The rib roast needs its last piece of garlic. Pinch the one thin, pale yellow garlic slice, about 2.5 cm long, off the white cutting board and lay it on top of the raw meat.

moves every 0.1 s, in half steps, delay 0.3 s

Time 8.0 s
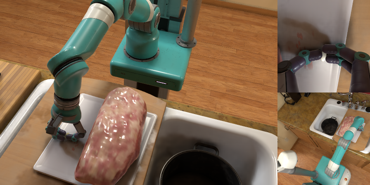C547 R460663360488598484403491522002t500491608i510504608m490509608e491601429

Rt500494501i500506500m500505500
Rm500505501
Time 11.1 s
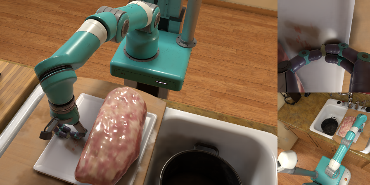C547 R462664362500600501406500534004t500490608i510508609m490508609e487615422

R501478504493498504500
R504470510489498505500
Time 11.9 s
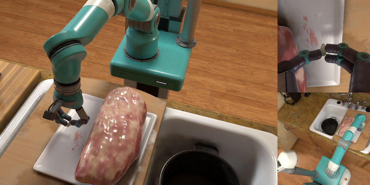C547 R463652365493599488406497534003t500490608i510508609m490507609e491599431

R548446507483498508500
R545470504491498505500
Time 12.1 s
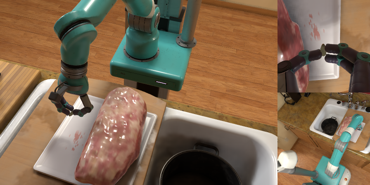C547 R466643367486597478406494533003t500490608i510508609m490507609e496591439

R538486502496500504500
R523496501
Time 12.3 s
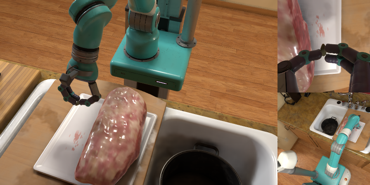C547 R471635368482594470406493533004t500490608i510508609m490507609e500584446

R508498500
hold
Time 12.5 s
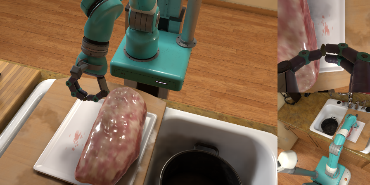C547 R475633368481593468406492533004t500490608i510508609m490507609e503582449

hold
R512502483503500497500
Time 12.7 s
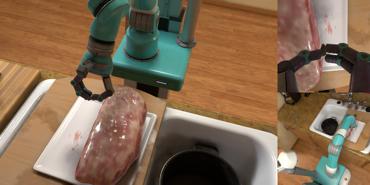C547 R477632368480592467406491533004t500490608i510508609m490507609e505581450

R526502467506500494500
R538508450510500493500
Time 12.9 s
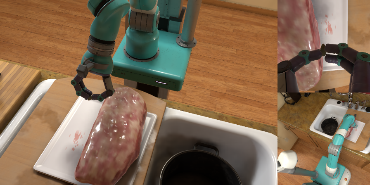C547 R477632368480592467406492533004t500490608i510508609m490507609e505581450

R544514445513498493500
R540524449516498491500
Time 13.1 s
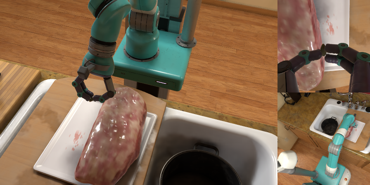C547 R479632366481593469406492533004t500490608i510508609m490507609e505582449

R531532460517500489500
R519536474514500489500
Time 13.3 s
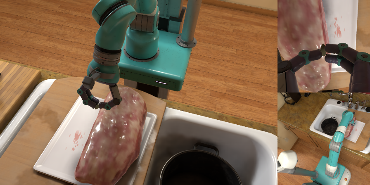C547 R483633361484595473406493533004t500490608i510508609m490507609e505586442

R510532485512500492500
R503522492507500496500
